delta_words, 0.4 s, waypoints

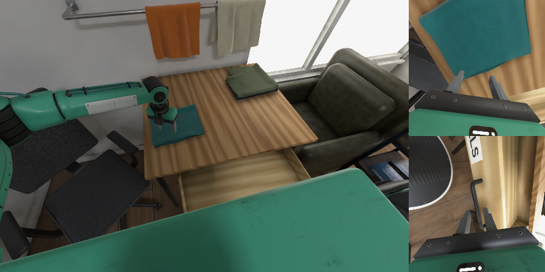R 235 689 -6, -17 73 66, -16 -68 71, 30. L -165 551 432, 0 100 0, 96 0 -28, 60. Base. Head -14 54. Camera 1434, 0 81 58, 100 0 0

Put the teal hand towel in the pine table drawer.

R right 10 up 5 away 3 tipaway 0 open 3 L right 0 B500500500
